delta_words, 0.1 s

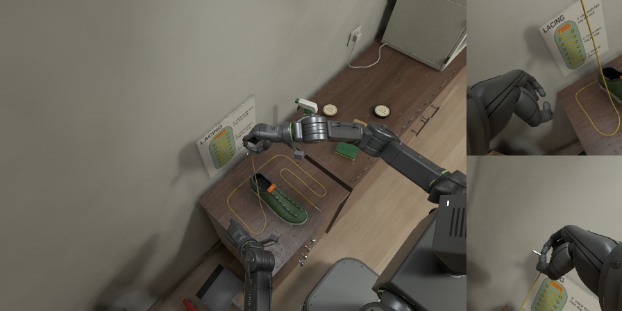R -37 796 481, -64 75 -16, -75 -56 36, 0, tips 15 32 90, 17 44 92, 5 38 54, -8 36 48, -18 34 44. L -86 1041 309, -5 94 34, 69 28 -67, 5, tips 14 -26 91, 15 -52 92, 5 -36 62, -8 -34 56, -18 -33 50. Base. Camera 1295, -9 86 50, 99 10 0

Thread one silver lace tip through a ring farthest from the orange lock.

R left 15 up 71 away 20 tipaway 3 cw 4 tipleft 7t501504499i500496498m500500500r500500500l500500501 L right 0 tipaway 0t500500500i500500500m500500500r500500500l500500500 B500500500
